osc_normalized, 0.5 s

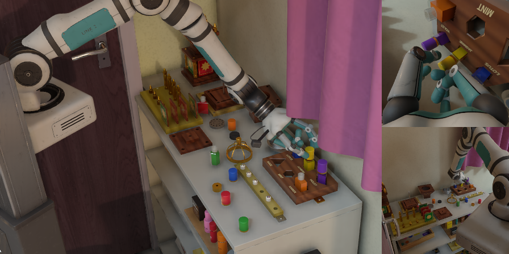R 575 -499 86, 16 -78 -61, 89 38 -25, 30, tips 0 -27 147, -22 7 87, -9 -14 111, -15 21 147, -39 -13 146. Base. Camera -594 -1286 1115, 57 61 -55, 69 -72 -8

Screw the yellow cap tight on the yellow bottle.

[-0.017, -0.011, -0.005, -0.103, -0.047, 0.636, 0.59, 0.000, 0.000, 0.000, 0.000, 0.000, 0.000, 0.000, 0.000, 0.000, 0.000, 0.000, 0.000, 0.000, 0.000, 0.000, 0.000, 0.000, 0.000]
